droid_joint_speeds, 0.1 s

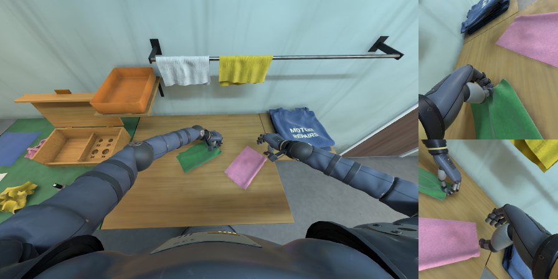R joints 17 67 -49 110 25 -30 44, 494 -298 942, 18 6 -98, 94 28 19, 45, tips 15 17 124, 21 77 126, 4 77 125, -12 77 122, -27 79 110. L joints 56 1 -94 39 96 -27 -39, 589 -70 825, 2 -3 -100, -46 89 -3, 0, tips 16 -47 122, 21 -59 126, 4 -55 124, -12 -54 122, -27 -56 109. Torso joints 853. Base. Head -3 54. Camera 123 -4 1554, 58 -3 -81, -5 -100 0

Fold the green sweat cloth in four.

[0.00, 0.00, 0.00, 0.00, 0.00, 0.00, 0.00, 0.52, 0.000, 0.000, 0.000, 0.000, 0.000, 0.000, 0.000, 0.000, 0.000, 0.000, 0.000, 0.000, 0.000, 0.000, 0.000, -0.01, -0.05, 0.02, -0.07, 0.01, -0.01, -0.03, 0.89, -0.001, 0.052, 0.012, 0.001, -0.027, 0.010, 0.000, -0.012, 0.010, 0.000, -0.021, 0.000, 0.000, -0.021, 0.000, 0.000, 0.000, 0.000, 0.00, 0.00, 0.00]
